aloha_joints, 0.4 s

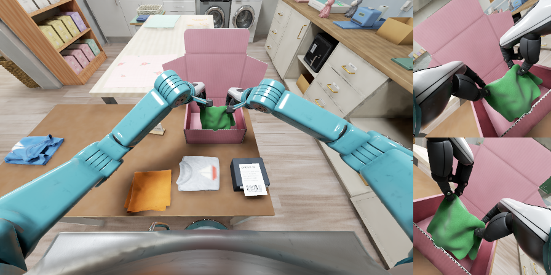R joints 62 34 -63 107 31 -68 59, 563 -88 968, 16 20 -97, 97 16 19, 0, tips 15 39 124, 16 55 125, 6 45 63. L joints 53 13 -47 103 18 -82 47, 562 14 991, 16 -20 -97, -97 16 -19, 0, tips 18 -42 124, 19 -56 126, 6 -45 63. Torso joints 320. Base. Head 0 54. Camera 137 0 1365, 58 0 -81, 0 -100 0
[0.930, 0.228, -0.819, 1.790, 0.318, -1.426, 0.824, 0.00, 0.018, -0.042, 0.124, 0.019, -0.056, 0.126, 0.006, -0.045, 0.063, 1.089, 0.601, -1.094, 1.874, 0.533, -1.181, 1.035, 0.00, 0.015, 0.039, 0.124, 0.016, 0.055, 0.125, 0.006, 0.045, 0.063, 0.320, 0.000, 0.000, 0.000, -0.002, 0.949]

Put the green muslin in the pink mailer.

[0.872, 0.222, -0.824, 1.699, 0.337, -1.352, 0.807, 0.00, 0.017, -0.060, 0.117, 0.020, -0.038, 0.118, 0.006, -0.045, 0.063, 1.030, 0.576, -1.114, 1.777, 0.543, -1.116, 1.008, 0.00, 0.016, 0.055, 0.118, 0.019, 0.039, 0.119, 0.006, 0.045, 0.063, 0.320, 0.000, 0.000, 0.000, -0.002, 0.949]
